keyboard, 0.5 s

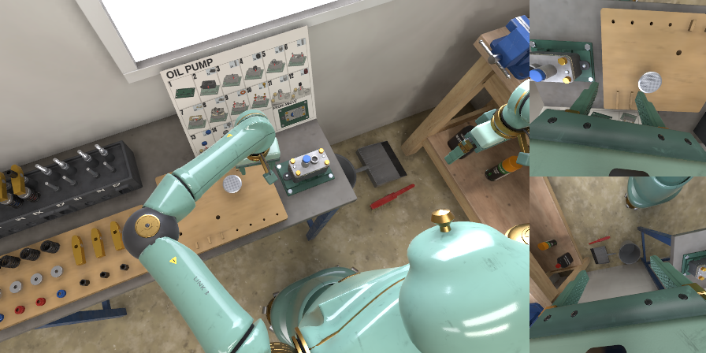R 502 718 336, 0 100 0, -93 0 -38, 110. L -24 816 331, 0 100 1, -98 0 -19, 66. Base. Camera 953, 0 94 35, 100 0 0

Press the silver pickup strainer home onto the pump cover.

L> a66 f39 s19
